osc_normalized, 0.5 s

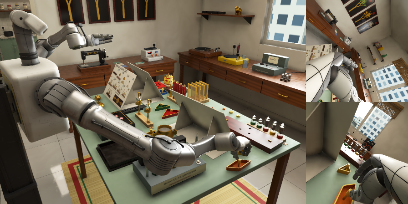R 759 -550 79, 32 0 -95, 95 1 32, 27, tips 15 29 134, 24 72 135, 6 72 136, -11 73 131. L 566 282 585, 90 -42 8, -43 -88 22, 104, tips 9 10 133, 25 -112 135, 7 -113 135, -11 -113 131. Base. Camera -147 -994 784, 58 71 -41, 77 -64 -2

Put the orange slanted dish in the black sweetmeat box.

[-0.002, -0.001, -0.021, 0.000, 0.000, 0.000, 0.48, 0.000, 0.000, 0.000, 0.000, 0.000, 0.000, 0.000, 0.000, 0.000, 0.000, 0.000, 0.000, -0.002, -0.001, 0.001, 0.000, 0.000, 0.000, -1.00, 0.000, 0.000, 0.000, 0.000, 0.000, 0.000, 0.000, 0.000, 0.000, 0.000, 0.000, 0.000, 0.000, 0.000, 0.000]
